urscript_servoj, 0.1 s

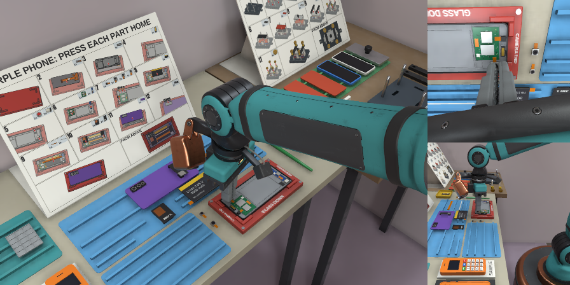R joints 24 -10 122 0 68 -16, 486 -191 33, 0 0 -100, 15 99 0, 4. Camera 264 336 702, 32 -66 -68, -90 -44 0
servoj([0.4220, -0.1761, 2.1362, -0.0013, 1.1806, -0.2712])
rq_move(246)

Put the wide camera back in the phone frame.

servoj([0.4042, -0.1819, 2.1358, -0.0016, 1.1875, -0.4624])
rq_move(218)
